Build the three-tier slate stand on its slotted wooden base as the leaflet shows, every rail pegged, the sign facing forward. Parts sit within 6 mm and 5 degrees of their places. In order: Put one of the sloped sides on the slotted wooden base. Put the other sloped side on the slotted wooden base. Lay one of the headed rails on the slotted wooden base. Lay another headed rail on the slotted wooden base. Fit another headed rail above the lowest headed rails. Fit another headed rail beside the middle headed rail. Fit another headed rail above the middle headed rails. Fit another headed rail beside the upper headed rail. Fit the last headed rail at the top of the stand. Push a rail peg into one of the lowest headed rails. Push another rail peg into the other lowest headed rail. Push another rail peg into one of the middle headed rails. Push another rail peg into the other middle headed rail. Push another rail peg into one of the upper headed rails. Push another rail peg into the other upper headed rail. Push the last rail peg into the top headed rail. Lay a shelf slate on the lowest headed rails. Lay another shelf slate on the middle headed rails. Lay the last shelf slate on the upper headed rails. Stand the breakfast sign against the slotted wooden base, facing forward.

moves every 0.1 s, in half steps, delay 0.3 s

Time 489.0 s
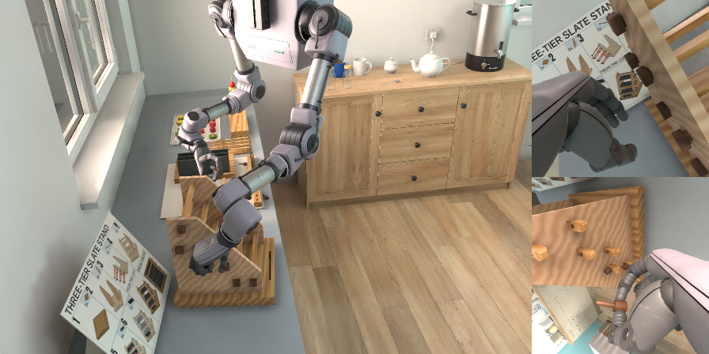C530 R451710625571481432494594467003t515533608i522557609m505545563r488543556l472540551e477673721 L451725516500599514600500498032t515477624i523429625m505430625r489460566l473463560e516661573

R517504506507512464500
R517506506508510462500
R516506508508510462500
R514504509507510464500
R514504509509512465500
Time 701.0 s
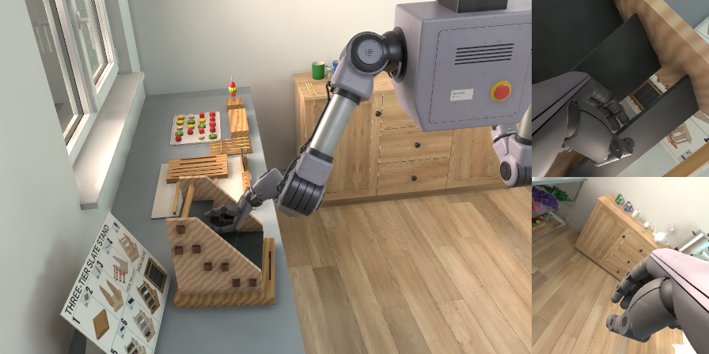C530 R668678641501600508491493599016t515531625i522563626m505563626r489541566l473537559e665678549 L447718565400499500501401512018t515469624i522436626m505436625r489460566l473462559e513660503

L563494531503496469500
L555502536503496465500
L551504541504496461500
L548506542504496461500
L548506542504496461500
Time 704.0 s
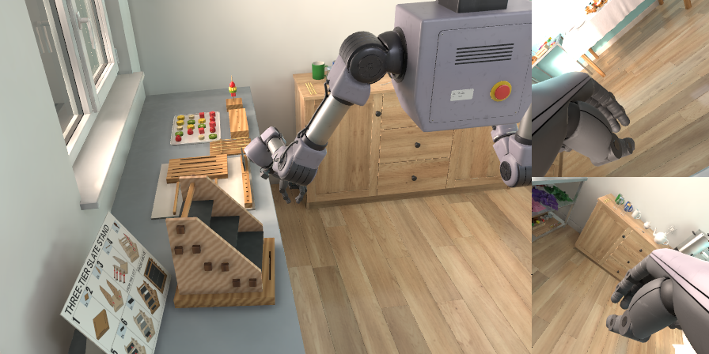C530 R668678641501600508491493599016t515531625i522563626m505563626r489541566l473537559e665678549 L511739620503600500400503492016t515469624i522437626m505438625r489460566l473462559e513668550

B532509500
B538511500
L501500503 B544513500
B551515500
B555517500
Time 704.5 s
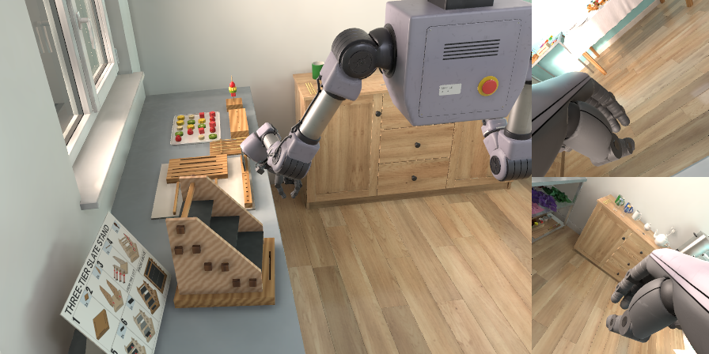C530 R664678652501600508491493599016t515531625i522563626m505563626r489541566l473537559e661678558 L507739631503600501400503492016t515469624i522437626m505438625r489460566l473462559e509668559

B560518500
B563519500
B568520500
B570521500
B570521500
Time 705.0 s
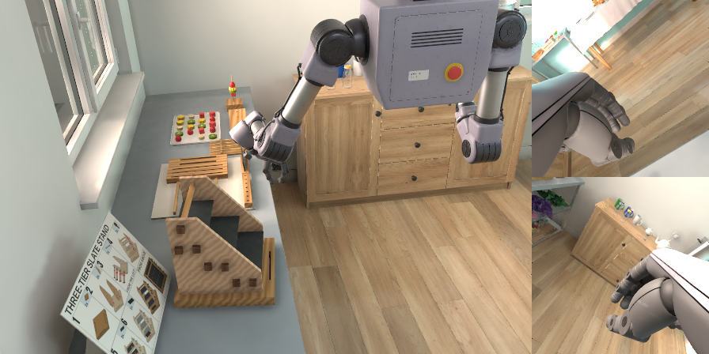C530 R653678679501600508491493599016t515531625i522563626m505563626r489541566l473537559e650678584 L495739658503600500400503492016t515469624i522437626m505438625r489460566l473462559e499668585

B568520500
B568520500
B566520500
B563519500
B559518500
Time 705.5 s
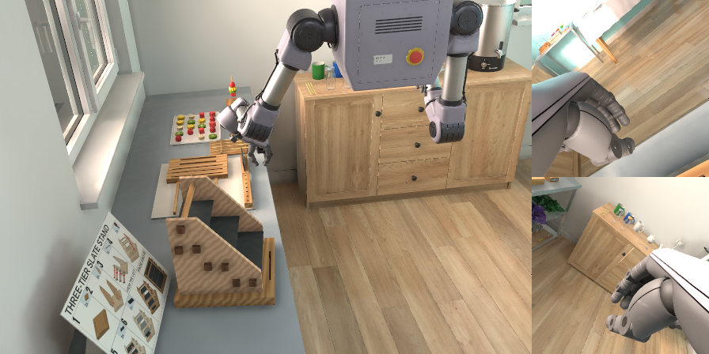C530 R638678715501600508491493599016t515531625i522563626m505563626r489541566l473537559e636678619 L481739694503600500400503492016t515469624i522437626m505438625r489460566l473462559e484668621

B556516500
B549514500
B543513500
B537512500
B530509500
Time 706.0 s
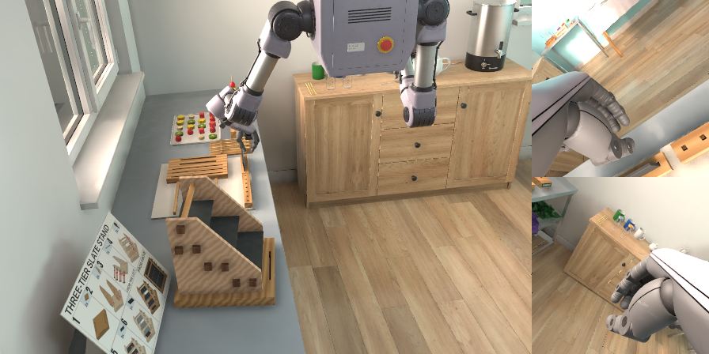C530 R627678744501600508491492599016t515531625i522563626m505563626r489541566l473537559e623678651 L469739723503600501400503492016t515469624i522437626m505438625r489460566l473462559e471668653

B523507500
B515504500
hold
hold
hold
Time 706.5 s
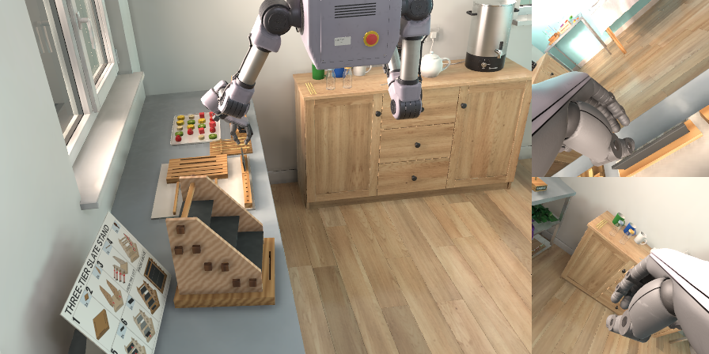C530 R619677763501600508491493599016t515531625i522563626m505563626r489541566l473537559e616678669 L462739742503600501400503492016t515469624i522437626m505438625r489460566l473462559e464668671

hold
hold
hold
hold
L497526497501500492500t500501500i500499500m500499500
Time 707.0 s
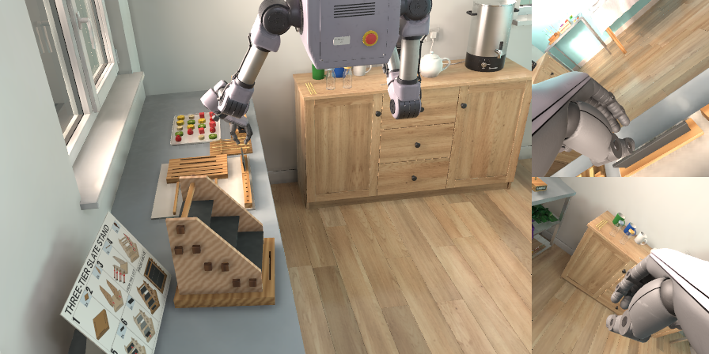C530 R619678763501600508491493599016t515531625i522563626m505563626r489541566l473537559e615678671 L462739742503600500400503492016t515469624i522437626m505438625r489460566l473462559e464668672

L495552492501500485500
L494566493501500487500
L497568497500500494500
L500556500
L501540498
L498520499500500500500
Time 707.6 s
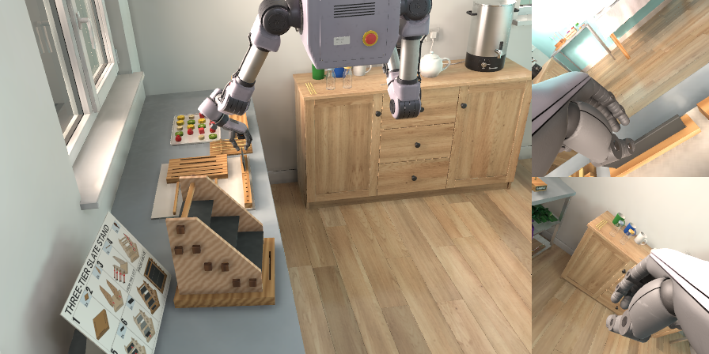C530 R619678763501600508491493599016t515531625i522563626m505563626r489541566l473537559e615678671 L461746741509600501401509492018t515470624i522437626m505437625r489460566l473462559e465667679

hold
hold
hold
Lt500498500i500503500m500502500
Lt500495500i499506500m500505500
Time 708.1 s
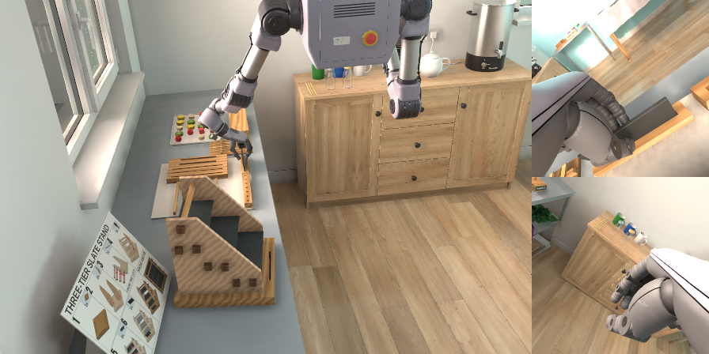C530 R619678763501600508491493599016t515531625i522563626m505563626r489541566l473537559e615678671 L461757741512599501401512492018t515470624i522437626m505437625r489460566l473462559e467666689

Lm500505500
Lt500496500i499506500m500505500
Lt500496500i499506500m500505500
Lt500496500i499506500m500505500
Lt500496500i500505499m500506500
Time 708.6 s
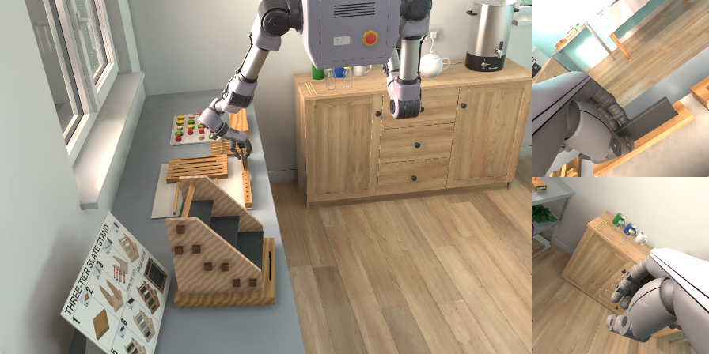C530 R619678763501600508491493599016t515531625i522563626m505563626r489541566l473537559e615678671 L461757741511599501401512492010t515466624i521441626m505441625r489460566l473462559e467666688

Lt500498499m500501499
Lt501491496i500506497m500503497r500499498l500500499
Lt502484494i499509497m500506496r500500497l500500497
Lt502483493i499510496m500507496
Lt502484494r500500497
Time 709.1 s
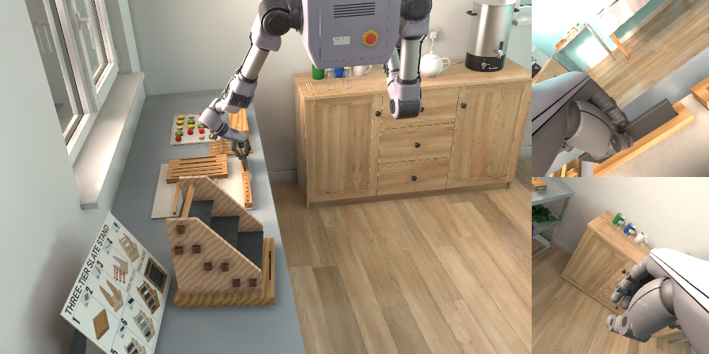C530 R619678763501600508491493599016t515531625i522563626m505563626r489541566l473537559e615678671 L461757741512599501401512492002t515464625i521447626m505446626r489460566l473462559e467666688

Lr500500497l500500498
Ll500500498
Lm500506497r500500497l500500498
Ll500499498
hold
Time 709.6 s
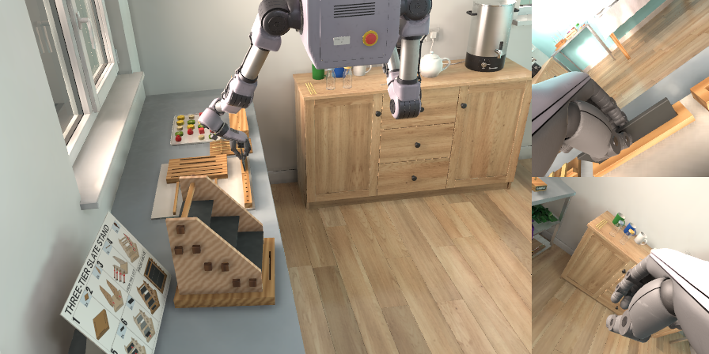C530 R619678763501600508491493599016t515531625i522563626m505563626r489541566l473537559e615678671 L461757741512599501401512492000t515462624i521447626m505446624r489460562l473462556e467666688

Lr500499498l500499498
L500496500
L500482500
L499466497500502500500r500499499l500499499
L494444489499504504500
L490428477500508506500
L485426456498516510500r500499499l500499499
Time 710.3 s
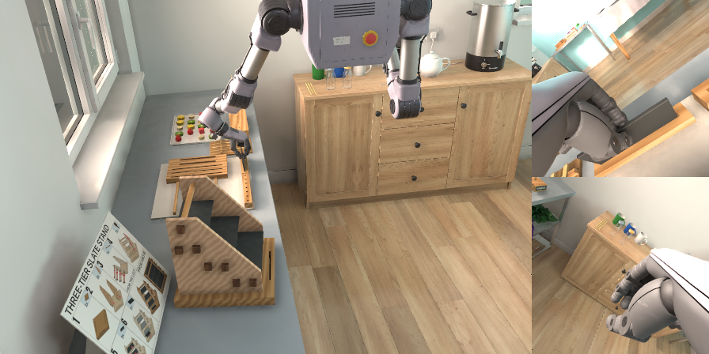C530 R619678763501600508491493599016t515531625i522563626m505563626r489541566l473537559e615678671 L461756741511599501401512491000t515462624i521447626m505446624r488459557l473461552e467666686

L479430443497520514500
L480446447498518512500
L485462462499514508500
L493482480
L498494495499502502500
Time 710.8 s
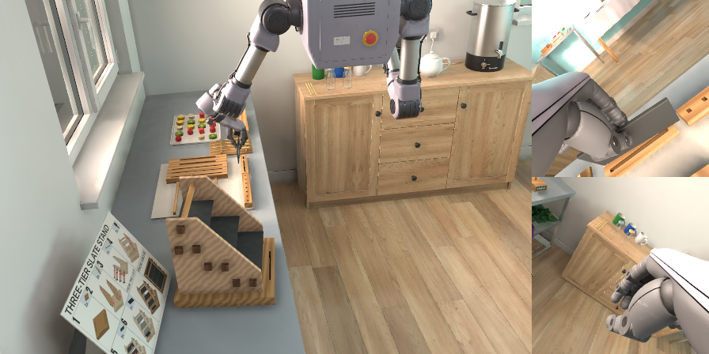C530 R619678763501600507491493599016t515531625i522563626m505563626r489541566l473537559e615678671 L458740734505600499400505500000t515462624i521447626m505446624r488458556l472460551e459666667

hold
hold
B499500501
B494498505
B486493514
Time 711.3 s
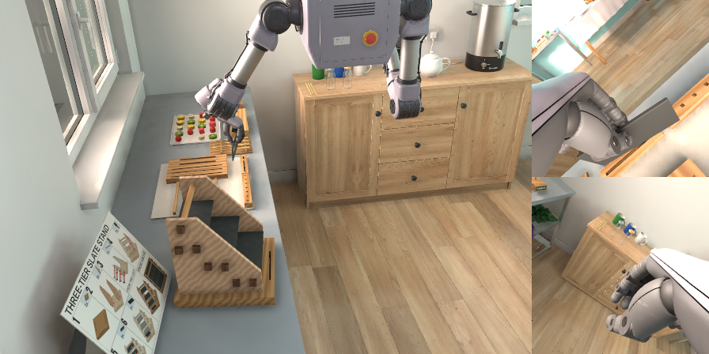C530 R619678763501600508491493599016t515531625i522563626m505563626r489541566l473537559e615678671 L455734728499600499400499508000t515462624i521447626m505446624r488457556l472460551e455664661

B475488525
B465484536
B456480545
B450476551
B445473556
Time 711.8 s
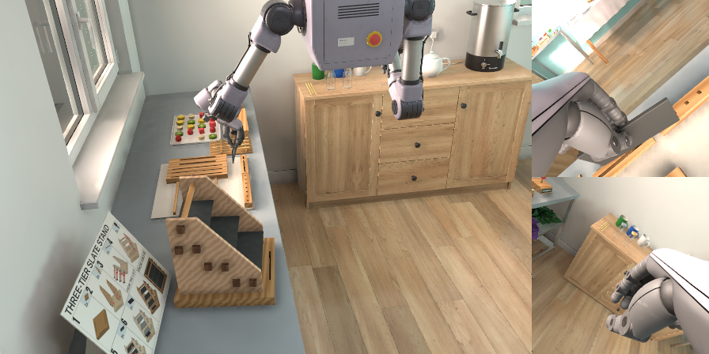C530 R618677760501600508487493599016t515531625i522563626m505563626r489541566l473537559e618678668 L456733719499600499400499504000t515462624i521447626m505446624r488457556l472460551e458664652

B441471560
B440470562
B439469563
B442470561
B445473557
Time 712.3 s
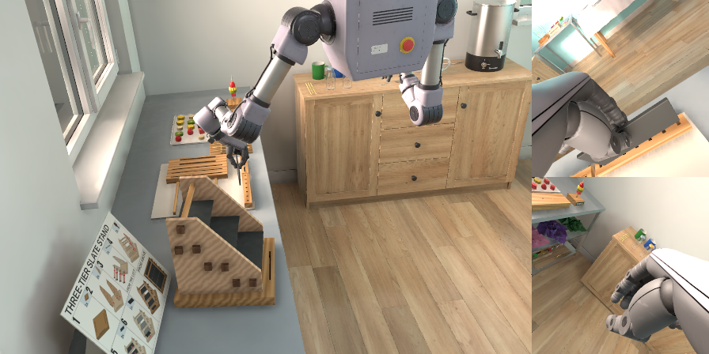C530 R614678744500600507468493595016t515531625i522563626m505563626r489541566l473537559e631678654 L462734673499600498401499485000t515462624i521447626m505446624r488457556l472460551e478664607

B451476550
B459481542
B467484534
B477489524
B487494514
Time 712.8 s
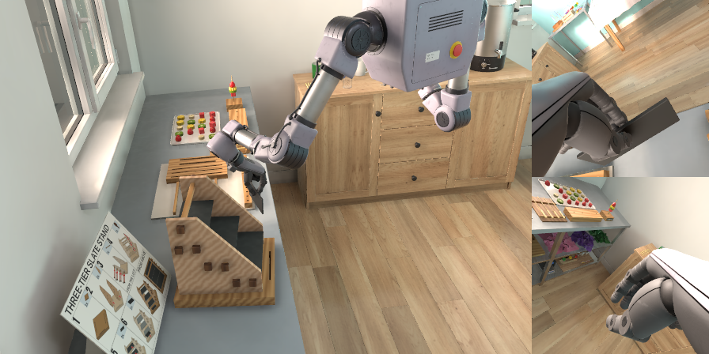C530 R613678726498600507449493586016t515531625i522563626m505563626r489541566l473537559e649678642 L481734623500600498407499464000t515462624i521447626m505446624r488457556l472460551e509664563

Li499510496m500505498
hold
hold
hold
L501500498
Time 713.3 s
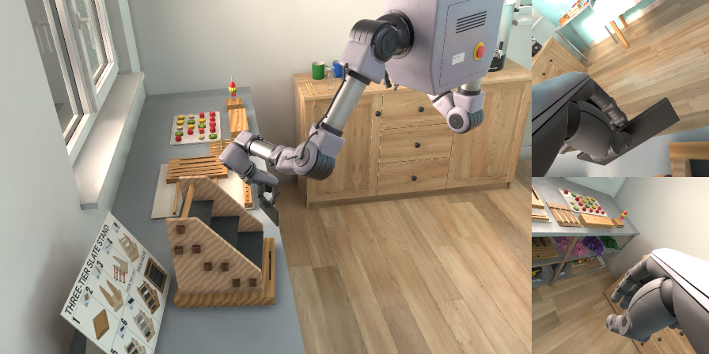C530 R613678720497600507442493581016t515531625i522563626m505563626r489541566l473537559e656678638 L490734607500600498410499457000t515462624i521447626m505446625r488457556l472460551e523664549

hold
hold
L511504483499506504500
L524508464495512509500
L535514441493520512500
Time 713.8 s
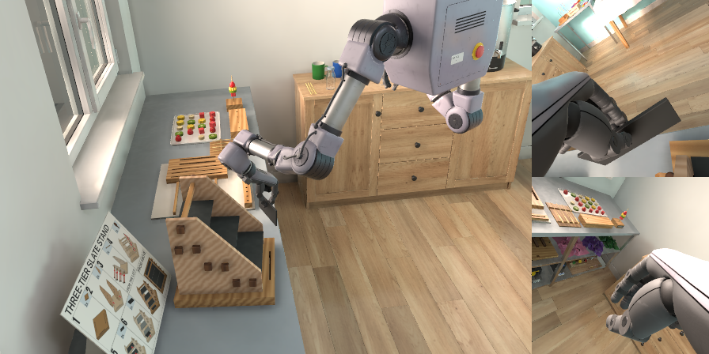C530 R613678720497600507442493581016t515531625i522563626m505563626r489541566l473537559e656678639 L489734607500600498410499457000t515462624i521447626m505446625r488457556l472460551e523664549

L538516429492524516500
L530516422493526519500
L523516419493526519500
L512518417493528519500
L506518417495528518500
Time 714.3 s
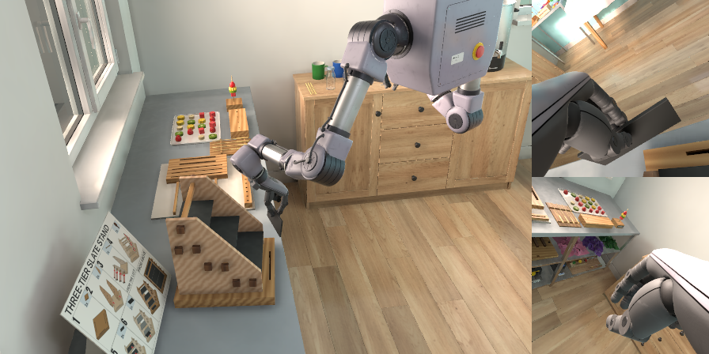C530 R613678720497600507442493581016t515531625i522563626m505563626r489541566l473537559e656678639 L496736594488599494405487472000t515462624i521447626m505446625r488457556l472460551e529663540

L496518415495526519500
L486516418495524519500
L486512435499520515500
L488510453500516511500
L492504476500508506500
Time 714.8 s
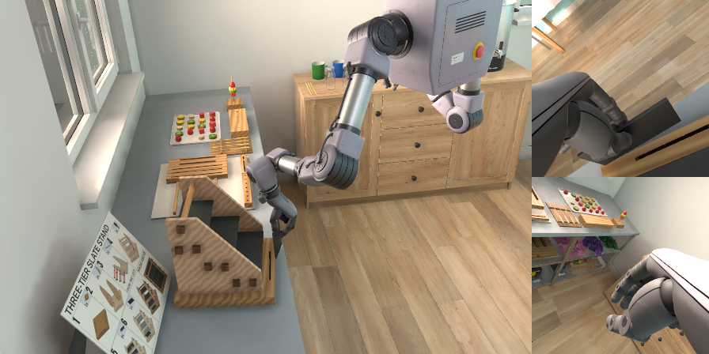C530 R613678720497600507442493581016t515531625i522563626m505563626r489541566l473537559e656678639 L497741572470595494405470496000t515462624i521447626m505446625r488457556l472460551e535656524

hold
L500500500
hold
hold
hold
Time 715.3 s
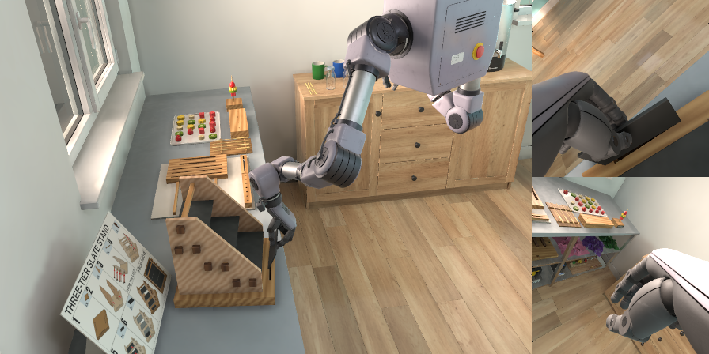C530 R613678720497600507442493581016t515531625i522563626m505563626r489541566l473537559e656678639 L495743564463593497407463505000t515462624i521447626m505446625r488457556l472460551e535650517

L499500502
hold
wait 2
L496520500500496500500
L494540500500494500500
L497540501
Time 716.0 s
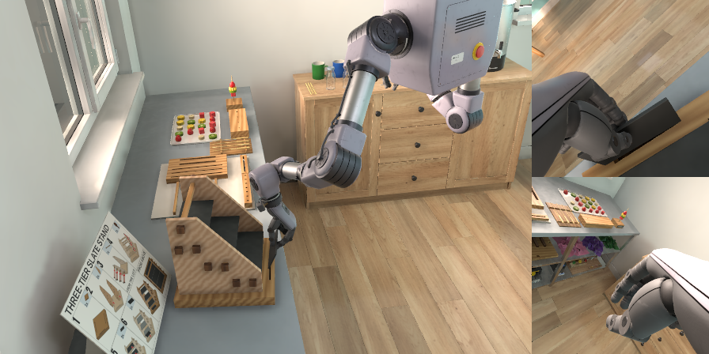C530 R613678720497600507442493581016t515531625i522563626m505563626r489541566l473537559e656678639 L495743564463593497407463505000t515462624i521447626m505446625r488457556l472460551e535651517

L500528500498498499500
L500518500500498496500
L499510504502500490500
L492502503501500481500
L486498503500498477500
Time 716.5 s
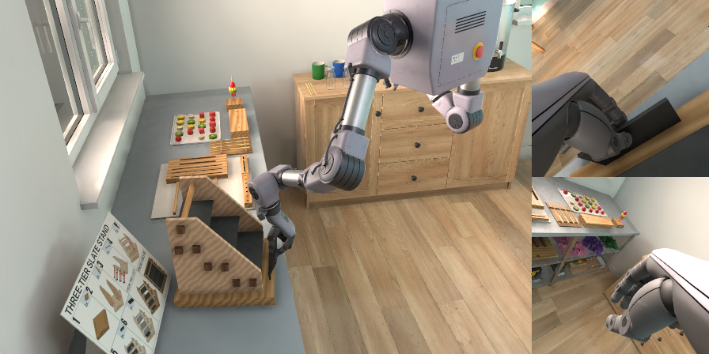C530 R613678720497600507442493581016t515531625i522563626m505563626r489541566l473537559e656678638 L494751564464593495407464502000t515462624i521447626m505446625r488457556l472460551e539657523

L484498502499498474500
L485500501499500474500
L487502501504500478500
L490502498506500483500
L493504495508500490500
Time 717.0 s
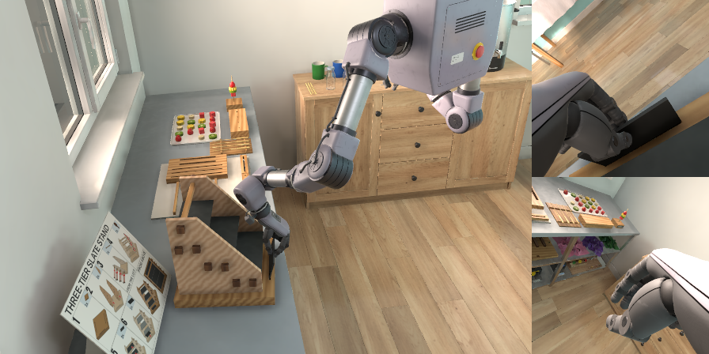C530 R613678720497600507442493581016t515531625i522563626m505563626r489541566l473537559e656678638 L492751564480598495402480501000t515462624i521447626m505446625r488457556l472460551e532658529

L495504496507500494500
L497502497506500496500
hold
hold
hold
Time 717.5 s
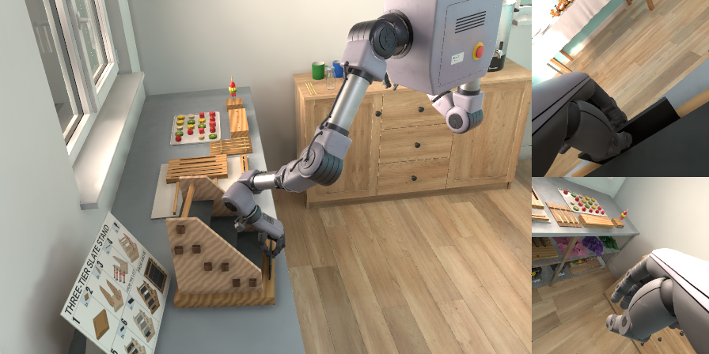C530 R613678720497600507442493581016t515531625i522563626m505563626r489541566l473537559e656678639 L490752564494600501400494501000t515462624i521447626m505446625r488457556l472460551e527659534

L500502500498500510500
L500506500499500519500
L503508499500500523500
L501508498499498525500
L500510500500498528500t503485494i499511495
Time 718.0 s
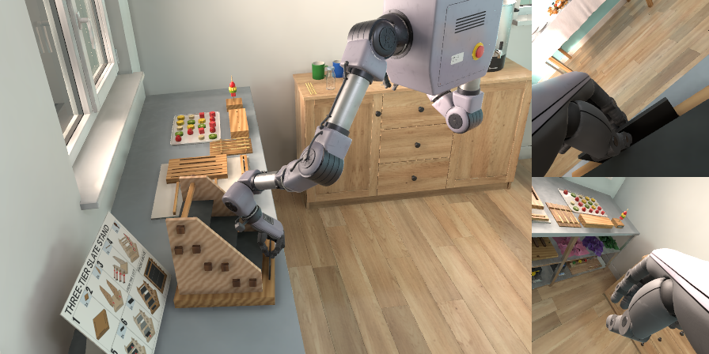C530 R613678720497600507442493581016t515531625i522563626m505563626r489541566l473537559e656678639 L490753564490599501401490501000t515462624i521447626m505446625r488457556l472460551e527658533

L502514501501500526500
L502516501501500524500
L500514500500500522500
L500508500499500513500
hold
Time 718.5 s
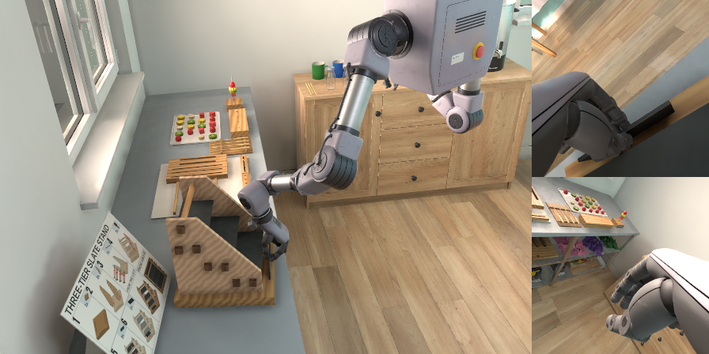C530 R613678720497600507442493581016t515531625i522563626m505563626r489541566l473537559e656678639 L490755564468595501405468500001t515463624i521448625m505447624r488457556l472460551e534658527

L496500500501500503500
hold
hold
Lt502487496i499507498m500503499
Lt501495499i500502499m500501500
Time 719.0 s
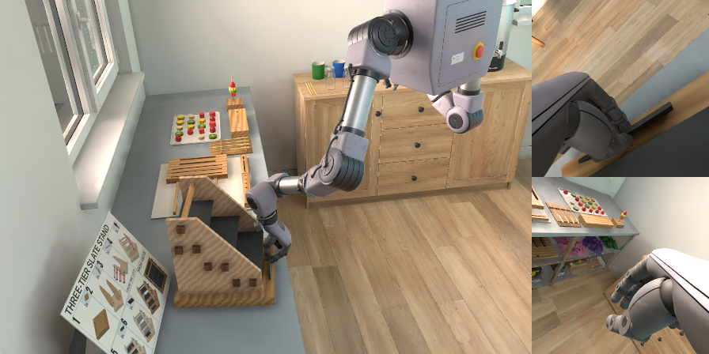C530 R613678720497600507442493581016t515531625i522563626m505563626r489541566l473537559e656678639 L490757564460592501408460500001t515464624i521448625m505447624r488457556l472460551e539659526

L498500499t500501500i500500499m500499500
Li500499500
Lm500499500
Lt500500499i500499500m500499500
Lt500502500i500498500m500497500
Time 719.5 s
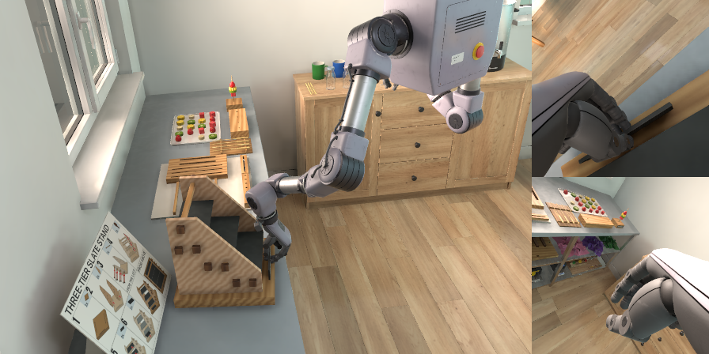C530 R613678720497600507442493581016t515531625i522563626m505563626r489541566l473537559e656678639 L490757564460592501408460500004t515465625i521447625m505446625r488457556l472460551e539659525

L500500500t500503500i500497500m500496500
Lt500504500i500497500m500498500
Li500499500m500499500
hold
L502498501
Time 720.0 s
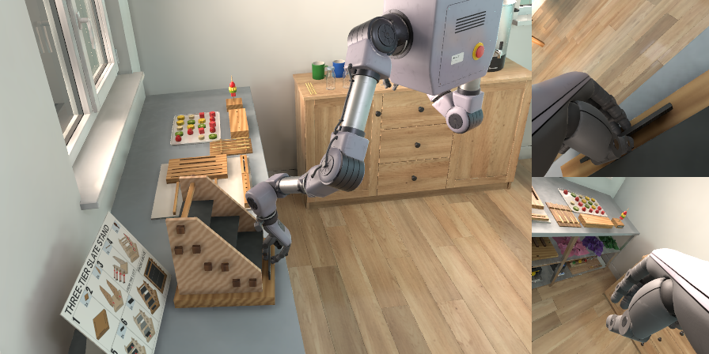C530 R613678720497600507442493581016t515531625i522563626m505563626r489541566l473537559e656678639 L490757564460592501408460500010t515467624i521443625m505442625r488457556l472460551e539659525

L502496501
L503486499
L504472500t500499500i500499500m500499500r500501502l500501501
L515454499t500498500i500497500r500502504l500502504
L528444500t500497501m500498501r500502506l501503505
L530448499r500502506l501502505
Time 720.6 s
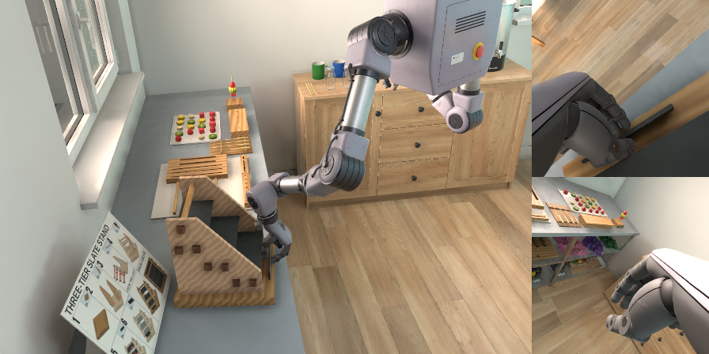C530 R613678720497600507442493581016t515531625i522563626m505563626r489541566l473537559e656678639 L490756564460592501408460500013t515470624i521443625m505442625r488457556l472460551e539658524

L526456499t500499500i500499500r500501505l500501505
L515476499r500500504
hold
Ll500500501
hold
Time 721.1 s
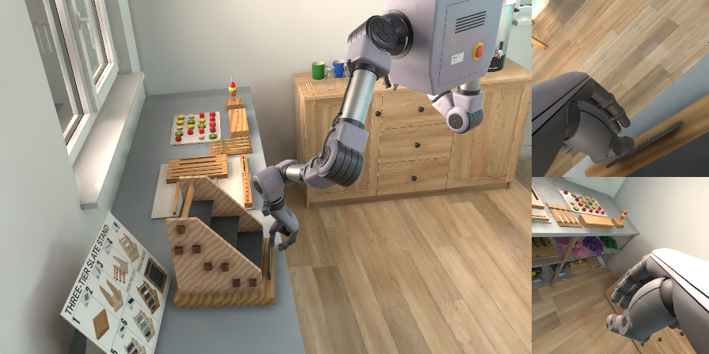C530 R613678720497600507442493581016t515531625i522563626m505563626r489541566l473537559e656678639 L496743564460592501408460500012t515467625i522440625m505440626r489460563l473463557e536647514

L500498500500498500500
L499492504501488503500
L495484507504476506500
L495478509506468511500
L495476509506466511500
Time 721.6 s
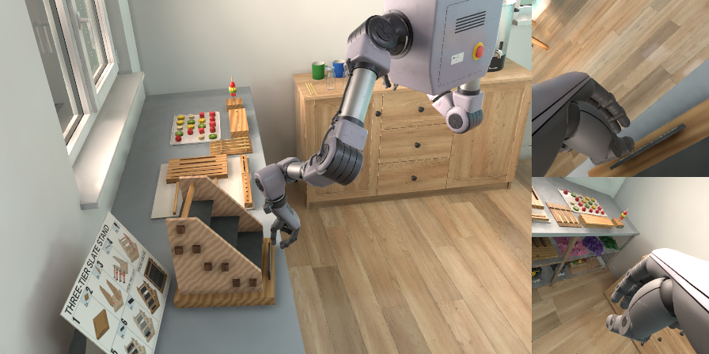C530 R613678720497600507442493581016t515531625i522563626m505563626r489541566l473537559e656678639 L497742564460592501408460499013t515467624i522440625m505440626r489460566l473463559e535646513

L494476510506464511500
L493476512508464512500
L494476510508464512500
L494476510508464512500
L492476510508464512500
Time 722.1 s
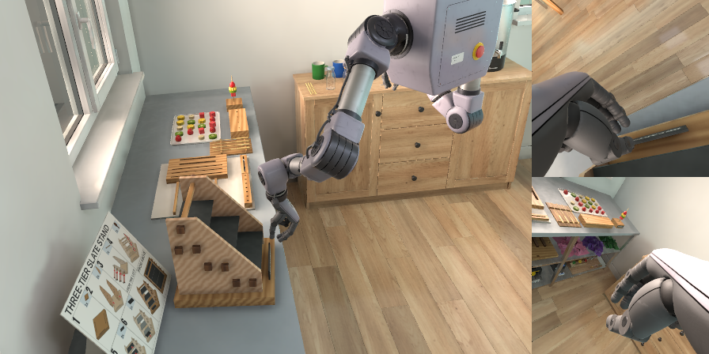C530 R613678720497600507442493581016t515531625i522563626m505563626r489541566l473537559e656678639 L495736566453588493416453472013t515467624i522440625m505440626r489460566l473463559e532638508

L494476510506462511500
L494476510506462513500
L494476510506464513500
L494476510508464512500
L492476510508464512500
